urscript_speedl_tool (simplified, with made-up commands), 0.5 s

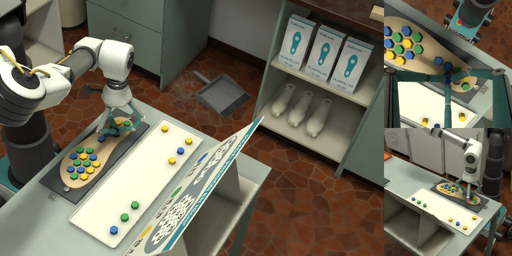R -126 1126 982, -3 100 -4, 51 5 86, 12, tips 0 -12 166, 11 6 167, -11 6 167. Camera 1143, 7 74 67, 100 -9 0

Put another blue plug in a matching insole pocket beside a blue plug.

speedl(in_tool([0.000, 0.002, 0.018, 0.00, 0.00, 0.00]), a=5)
rq_move(255)
set_thumb([0.000, 0.000, 0.000])
set_index([0.000, 0.000, 0.000])
set_middle([0.000, 0.000, 0.000])
